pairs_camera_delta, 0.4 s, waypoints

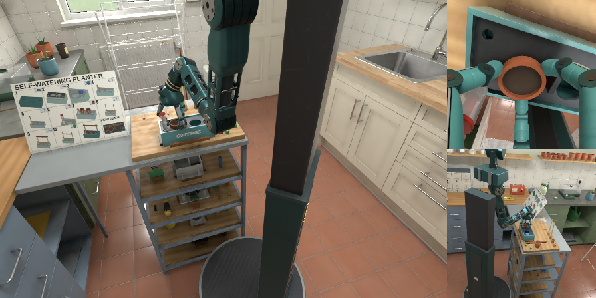R -201 -113 1074, 4 79 61, 100 -7 2, 52, tips 0 -33 152, 30 17 152, -30 17 152. Base. Camera 661, -4 -79 -61

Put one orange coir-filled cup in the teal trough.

position x=+0 y=+0 z=+0 rotation rx=+0.0 ry=-0.4 rz=-0.4 grip=-13 thumb thumb_x=+0 thumb_y=-1 thumb_z=+0 index index_x=+0 index_y=+0 index_z=+0 middle middle_x=+0 middle_y=+0 middle_z=+0 | base forward=+0 left=+0 turn_left=+0.0
